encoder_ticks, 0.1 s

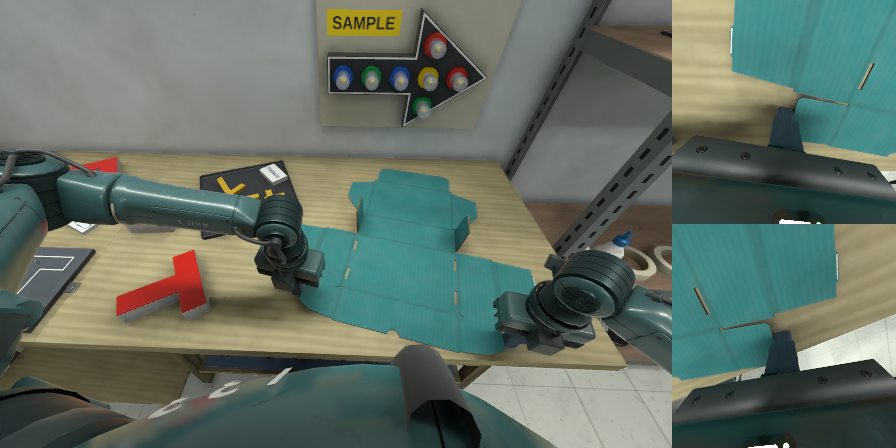R joints 33 51 -50 121 54 -96 55, 374 -223 15, 8 0 -100, 0 -100 0, 0. L joints 75 48 -99 120 -114 77 -104, 374 172 15, 8 1 -100, 0 -100 -1, 0. Torso joints 379. Base. Head 15 46. Camera 107 21 508, 67 18 -72, 26 -97 0
2429,2627,1478,3425,2666,955,2674,0,2896,2598,923,3415,748,2924,860,0,379,0,0,2048,2219,2571

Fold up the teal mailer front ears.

2452,2607,1482,3439,2679,918,2695,0,2913,2582,937,3422,771,2947,873,0,379,0,0,2048,2217,2571
